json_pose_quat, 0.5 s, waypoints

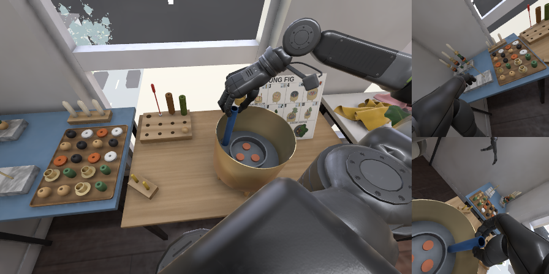R 306 -330 324, 14 2 -99, 33 94 6, 16, tips 15 32 124, 23 64 125, 7 63 125, -10 43 56, -22 42 51. L 371 402 339, 0 0 -100, -97 26 0, 96, tips 14 31 112, 21 -124 112, 4 -125 113, -13 -125 110, -29 -121 89. Base. Head -36 52. Camera 63 -44 676, 48 -36 -80, -59 -81 2
{"right": {"position": [0.306, -0.330, 0.324], "rotation": [0.069, 0.171, 0.983, 0.021], "gripper": 0.016, "thumb": [0.015, 0.032, 0.124], "index": [0.023, 0.064, 0.125], "middle": [0.007, 0.063, 0.125], "ring": [-0.010, 0.043, 0.056], "little": [-0.022, 0.042, 0.051]}, "left": {"position": [0.371, 0.402, 0.339], "rotation": [0.002, 0.610, -0.792, 0.000], "gripper": 0.096, "thumb": [0.014, 0.031, 0.112], "index": [0.021, -0.124, 0.112], "middle": [0.004, -0.125, 0.113], "ring": [-0.013, -0.125, 0.110], "little": [-0.029, -0.121, 0.089]}, "base": [0.000, 0.000, 0.000], "head": [-0.629, 0.904]}

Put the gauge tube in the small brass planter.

{"right": {"position": [0.307, -0.327, 0.315], "rotation": [0.063, 0.170, 0.983, 0.006], "gripper": 0.001, "thumb": [0.017, 0.054, 0.116], "index": [0.022, 0.051, 0.121], "middle": [0.006, 0.052, 0.120], "ring": [-0.011, 0.042, 0.056], "little": [-0.021, 0.041, 0.051]}, "left": {"thumb": [0.015, 0.031, 0.112], "index": [0.021, -0.124, 0.111], "little": [-0.029, -0.121, 0.088]}, "head": [-0.627, 0.903]}
